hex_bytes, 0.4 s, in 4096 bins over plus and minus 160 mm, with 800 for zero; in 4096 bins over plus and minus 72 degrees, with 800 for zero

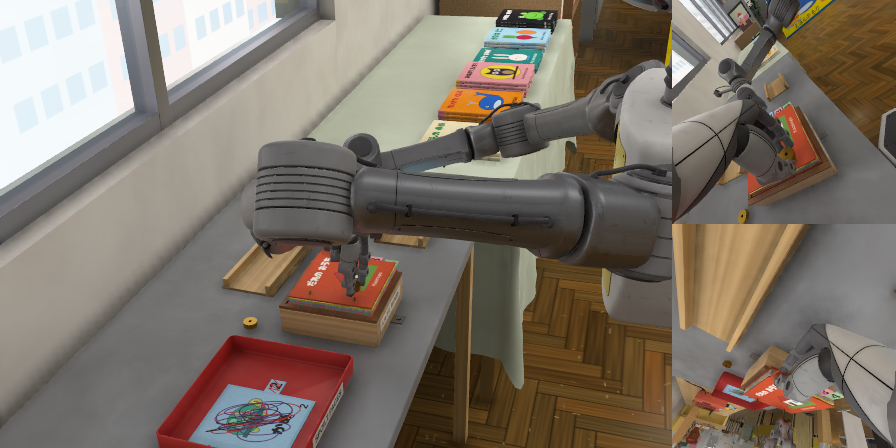R -52 748 1298, -34 -2 -94, 12 99 -7, 0, tips 18 44 132, 18 57 132, 7 48 68, -11 46 60. L -9 710 1120, 0 100 0, -27 0 -96, 16, tips 16 -32 134, 26 -65 135, 7 -65 134, -11 -47 60. Base. Camera 816, -3 47 88, 100 5 0

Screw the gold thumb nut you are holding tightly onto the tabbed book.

800800800800800800FFF80080E7FF80080080080080080080080080080A8008AE800800800FD5800800800800800800800800800800800800800800800
